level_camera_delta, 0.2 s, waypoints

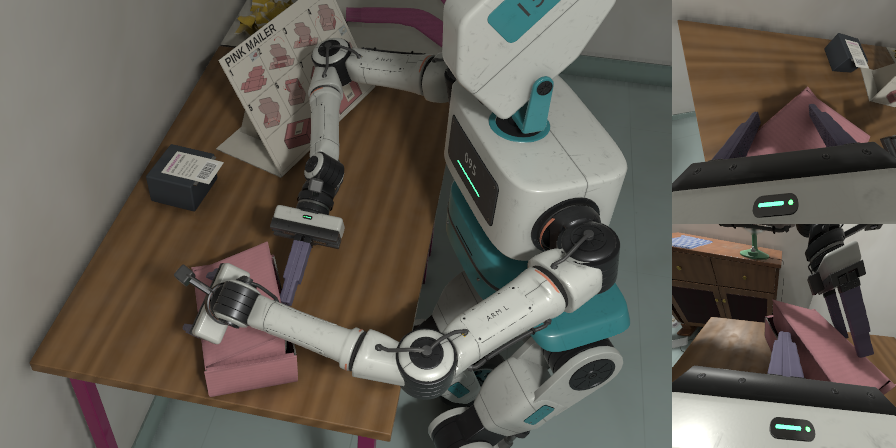R -89 1141 967, -26 42 -87, -96 -1 28, 0. L -245 1158 968, -36 71 60, 38 -48 79, 92. Base. Camera 1247, 0 70 71, 100 0 0

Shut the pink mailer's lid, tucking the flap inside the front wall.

R508502505501502500500 L505505500498506503499 B500500500
